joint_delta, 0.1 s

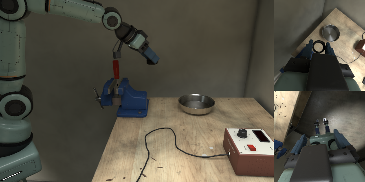R joints -56 20 -13 66 -16 103 40, 298 5 304, 0 0 -100, 0 -100 0, 94. L joints 77 -16 12 101 -12 29 19, 136 657 232, 16 69 -71, 97 -24 -1, 44. Torso joints 291. Camera 736 109 415, -74 57 -37, 62 78 -4

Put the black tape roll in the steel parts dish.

R500500500499500501500500 L589610658423297506730495
